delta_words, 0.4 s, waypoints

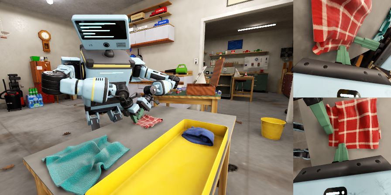R -73 284 789, 27 88 39, 81 1 -59, 0. L -59 286 856, -39 76 -52, -45 -65 -61, 0. Base. Camera 302, 0 18 98, 100 2 0

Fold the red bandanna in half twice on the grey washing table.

R left 1 down 3 away 2 L down 2 tipaway 0 B500500500
